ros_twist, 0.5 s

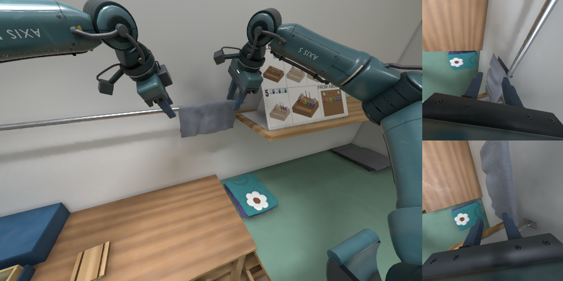R 541 -267 460, 46 5 -89, 89 1 46, 42. L 538 -56 461, 44 -37 -82, 88 0 47, 42. Base. Head -20 30. Camera 114 -31 584, 81 -30 -50, -34 -94 0

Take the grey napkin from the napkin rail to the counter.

right_twist: {linear: {x: 0.048, y: -0.055, z: 0.018}, angular: {x: 0.02, y: 0.00, z: 0.02}}
right_gripper: {position: 0.042}
left_twist: {linear: {x: 0.039, y: -0.079, z: 0.021}, angular: {x: 0.00, y: 0.00, z: 0.00}}
left_gripper: {position: 0.042}
cmd_vel: {linear: {x: 0.000, y: 0.000}, angular: {z: 0.000}}
head: {pan: 0.00, tilt: 0.00}
